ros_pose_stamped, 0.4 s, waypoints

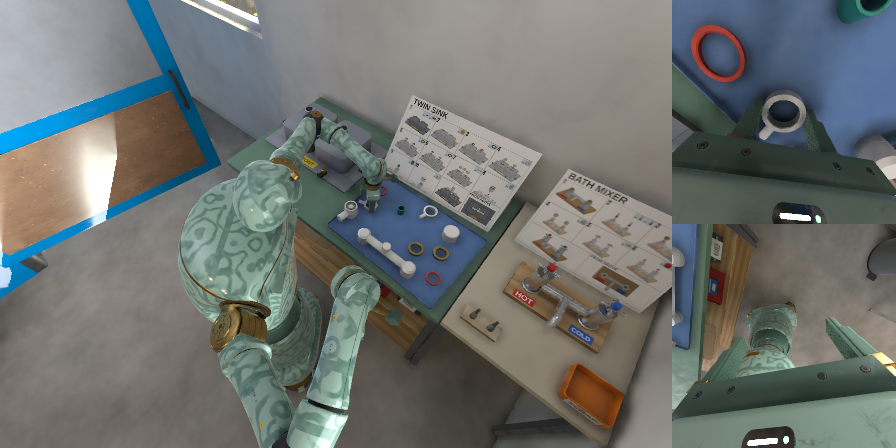R 366 -189 292, 0 0 -100, 0 -100 0, 110. L 406 390 18, 0 -1 -100, 10 -99 1, 55. Base. Camera 367 -426 1067, -8 56 -83, 100 10 -3
right_pose: {position: {x: 0.3656, y: -0.1893, z: 0.2918}, orientation: {x: -1.000, y: 0.000, z: 0.000, w: 0.000}}
right_gripper: {position: 0.1100}
left_pose: {position: {x: 0.4057, y: 0.3896, z: 0.0180}, orientation: {x: 0.999, y: 0.052, z: 0.001, w: 0.003}}
left_gripper: {position: 0.0548}
base: {forward: 0.0000, left: 0.0000, turn_left: 0.000}

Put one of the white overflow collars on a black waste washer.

right_pose: {position: {x: 0.3657, y: -0.1893, z: 0.2917}, orientation: {x: -1.000, y: 0.000, z: 0.000, w: 0.000}}
left_pose: {position: {x: 0.3865, y: 0.4323, z: 0.0764}, orientation: {x: 0.995, y: -0.104, z: 0.001, w: 0.003}}
left_gripper: {position: 0.0468}
